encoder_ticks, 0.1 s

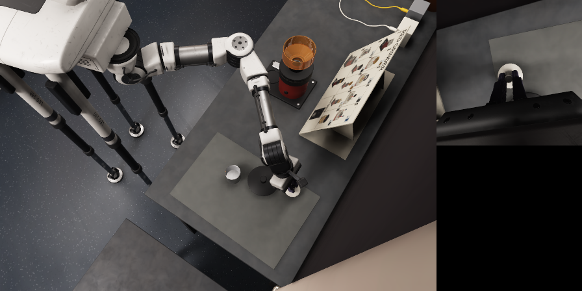R joints -33 88 96 93 -71 -69 -50, 851 -146 56, 36 -9 -93, -23 -97 0, 13. Torso joints 638. Base. Camera 834 -534 1324, -20 33 -92, 94 34 -8
1673,3048,3140,3102,1242,1258,1475,13,638,0,0,2048

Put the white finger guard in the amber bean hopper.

1671,3052,3136,3106,1238,1254,1476,0,638,0,0,2048
